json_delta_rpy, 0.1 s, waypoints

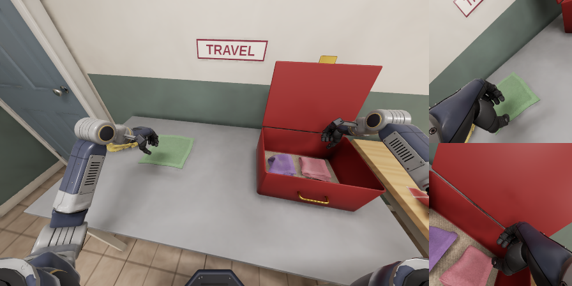R 601 -510 972, 6 -1 -100, 99 -15 6, 29, tips 14 25 125, 21 69 125, 4 69 125, -12 70 122, -28 72 109. L 555 267 982, 13 -3 -99, -96 26 -13, 30, tips 15 -25 124, 21 -69 126, 4 -69 125, -12 -70 122, -27 -72 109. Base. Head 0 42. Camera 117 -1 1407, 74 0 -67, 0 -100 0

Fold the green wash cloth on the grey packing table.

{"right": {"position": {"x": -8.1, "y": 10.7, "z": 24.9}, "rotation": {"roll": 0.4, "pitch": 2.5, "yaw": -1.0}, "thumb": {"thumb_x": 0.2, "thumb_y": -0.1, "thumb_z": 0.0}, "index": {"index_x": 0.0, "index_y": 0.1, "index_z": 0.0}, "middle": {"middle_x": 0.0, "middle_y": 0.1, "middle_z": 0.0}, "ring": {"ring_x": 0.0, "ring_y": 0.1, "ring_z": 0.0}, "little": {"little_x": 0.0, "little_y": 0.2, "little_z": 0.0}}, "left": {"position": {"x": 0.1, "y": 0.4, "z": -0.8}, "rotation": {"roll": 0.1, "pitch": 0.3, "yaw": 0.0}, "thumb": {"thumb_x": 0.2, "thumb_y": -0.1, "thumb_z": 0.0}, "index": {"index_x": 0.0, "index_y": -0.1, "index_z": 0.0}, "middle": {"middle_x": 0.0, "middle_y": -0.1, "middle_z": 0.0}, "ring": {"ring_x": 0.0, "ring_y": -0.1, "ring_z": 0.0}, "little": {"little_x": 0.1, "little_y": -0.2, "little_z": 0.0}}, "base": {"forward": 0.0, "left": -0.5, "turn_left": 0.0}, "head": {"pan": 0.7, "tilt": 0.0}}
